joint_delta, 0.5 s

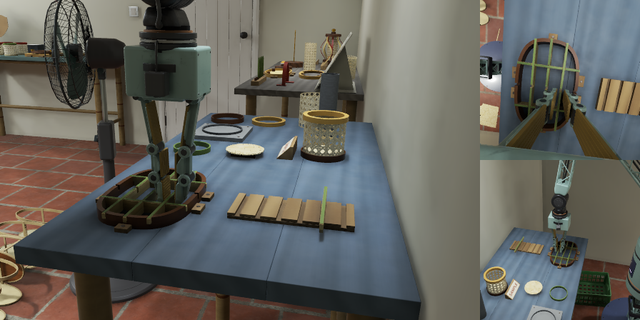R joints 1 40 131 -1 9 -89, 596 -12 31, 0 0 -100, 100 -1 0, 18. Torso joints 146. Camera 856 -691 310, -19 93 -30, 98 21 2

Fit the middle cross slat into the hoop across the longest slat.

R495479489477533527501
